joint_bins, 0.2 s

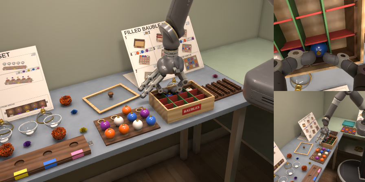R joints -18 40 -9 116 13 27 -74, 532 93 859, 2 4 -100, 50 86 4, 13, tips 0 -19 158, 30 124 158, 0 17 160, -30 123 158. Torso joints 822. Base. Camera -213 811 1455, 70 -51 -49, -62 -78 -7

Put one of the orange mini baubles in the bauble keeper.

127 125 127 128 126 131 129 21 128 128 128 128 129 127 128 128 128 128 128 128 128 128 128 128
